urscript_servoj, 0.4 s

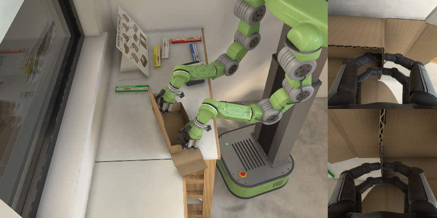R joints -15 -5 39 82 142 100 71, 604 -85 58, 55 2 -83, -4 100 0, 1, tips 18 -9 130, 18 7 131, -18 7 129, -18 -6 129. L joints -7 -17 43 91 29 -105 -48, 551 162 48, 50 2 -86, -5 100 -1, 0, tips 18 9 131, 18 -5 129, -18 -5 129, -18 5 130. Torso joints 689. Base. Camera 788 946 1302, -13 -63 -76, -95 29 -8
servoj([-0.2694, -0.0857, 0.6741, 1.4301, 2.4816, 1.7370, 1.2450]) # right
rq_move(254) # right
set_thumb([0.018, -0.009, 0.130]) # right
set_index([0.018, 0.007, 0.131]) # right
set_middle([-0.018, 0.007, 0.129]) # right
set_ring([-0.018, -0.006, 0.129]) # right
servoj([-0.1148, -0.2912, 0.7479, 1.5825, 0.5021, -1.8340, -0.8463]) # left
rq_move(255) # left
set_thumb([0.018, 0.009, 0.131]) # left
set_index([0.018, -0.005, 0.129]) # left
set_middle([-0.018, -0.005, 0.129]) # left
set_ring([-0.018, 0.005, 0.130]) # left
set_torso([0.689])
set_base([0.000, 0.000, 0.0000])

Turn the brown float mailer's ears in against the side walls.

servoj([-0.2603, -0.0643, 0.7226, 1.3647, 2.4275, 1.9185, 1.1491]) # right
rq_move(218) # right
set_thumb([0.018, -0.018, 0.130]) # right
set_index([0.018, 0.017, 0.131]) # right
set_middle([-0.018, 0.016, 0.130]) # right
set_ring([-0.018, -0.017, 0.130]) # right
servoj([-0.1128, -0.2854, 0.7351, 1.5724, 0.4961, -1.8181, -0.8615]) # left
set_thumb([0.018, -0.007, 0.118]) # left
set_index([0.018, 0.017, 0.113]) # left
set_middle([-0.018, 0.017, 0.112]) # left
set_ring([-0.018, -0.017, 0.112]) # left
set_base([0.000, 0.000, -0.0002])
